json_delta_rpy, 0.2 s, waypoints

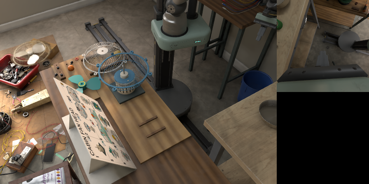R 330 368 980, 21 -27 -94, -78 -62 0, 0. Base. Camera 1226 -463 1797, -64 12 -76, 23 97 -4

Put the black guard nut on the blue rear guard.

{"arm": {"position": {"x": -0.9, "y": -0.2, "z": 0.5}, "rotation": {"roll": 0.0, "pitch": 0.0, "yaw": -0.1}, "grip": 0.01}, "base": {"forward": -49.7, "left": -14.8, "turn_left": 0.0}}
